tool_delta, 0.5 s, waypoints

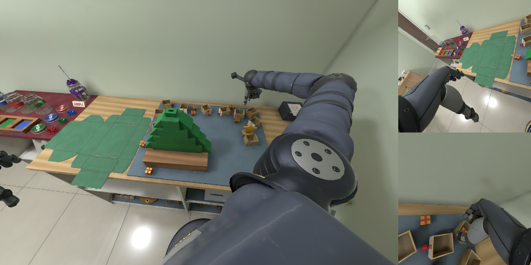R 303 508 686, 0 100 0, 65 0 76, 22, tips 15 21 124, 15 73 125, 6 43 74, -10 40 66, -21 39 59. L -407 284 108, 0 100 0, 67 0 -74, 96, tips 15 12 123, 21 -106 124, 4 -106 125, -13 -107 122, -28 -104 102. Base. Head -42 50. Camera 616, 0 77 64, 100 0 0

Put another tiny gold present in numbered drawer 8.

R575484518501500432503t500498500i500502500m500500500r500500501l500500501 L500500500 B500500500
